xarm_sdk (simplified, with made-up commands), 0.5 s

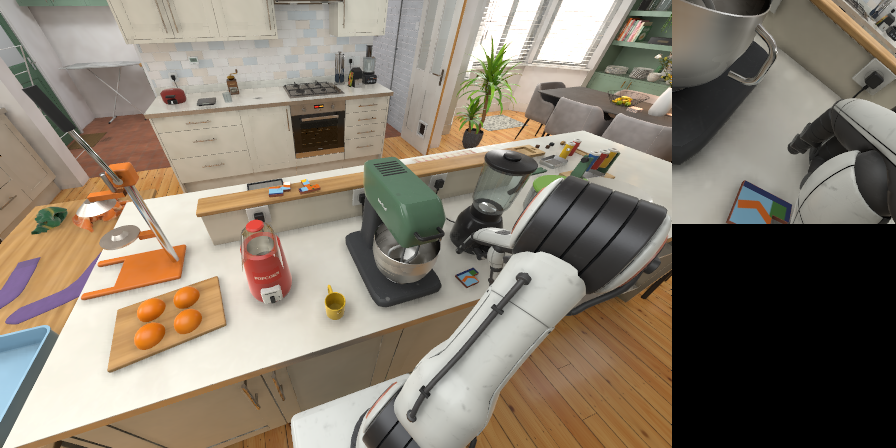R 401 -474 77, 1 0 -100, 100 1 1, 98, tips 21 -16 175, 22 146 177, 9 62 111, -14 57 94, -30 55 85. Base. Head -17 41. Camera 21 129 742, 72 -22 -66, -30 -95 0
arm.set_servo_cartesian([401.3, -473.5, 76.7, 179.3, 0.1, 90.8])
arm.set_gripper_position(614)
arm.move_thumb(21.4, -15.7, 175.2)
arm.move_index(22.0, 146.1, 177.1)
arm.move_middle(9.0, 62.1, 110.6)
arm.move_ring(-14.1, 57.3, 94.0)
arm.move_little(-30.1, 55.0, 84.7)
base.move(0.0, 0.0, 0.0)
head.move(-17.3, 41.3)

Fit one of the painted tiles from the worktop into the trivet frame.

arm.set_servo_cartesian([404.1, -479.3, 55.5, 179.4, 0.1, 95.4])
arm.set_gripper_position(486)
arm.move_thumb(21.4, -0.7, 176.7)
arm.move_index(21.2, 132.1, 178.5)
arm.move_middle(9.0, 61.3, 105.9)
arm.move_ring(-14.0, 57.2, 94.6)
arm.move_little(-29.6, 55.0, 84.6)
base.move(0.2, 0.1, 0.0)
head.move(-17.4, 41.2)
